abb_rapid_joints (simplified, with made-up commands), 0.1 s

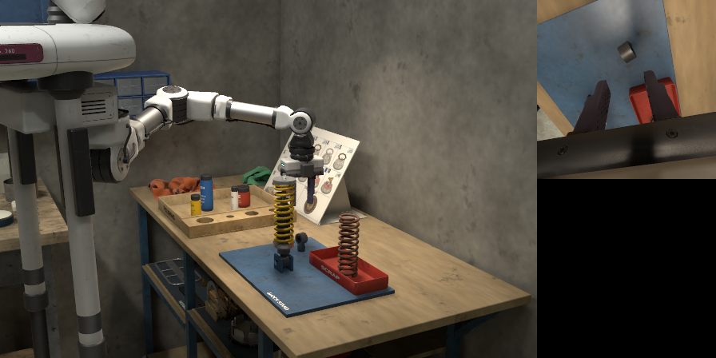R joints -38 103 97 92 78 83 -124, 786 -78 162, 1 0 -100, 95 -33 1, 40. Torso joints 687. Camera -361 -1325 675, 61 75 -26, 77 -64 0
MoveAbsJ [-37.5,102.6,96.8,91.9,77.9,82.8,-123.9], v10, fine, tool0;
g_MoveTo 40.4;
Set_torso [687.4];

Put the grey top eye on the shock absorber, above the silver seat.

MoveAbsJ [-37.3,100.6,99.9,92.0,80.1,79.3,-134.5], v200, fine, tool0;
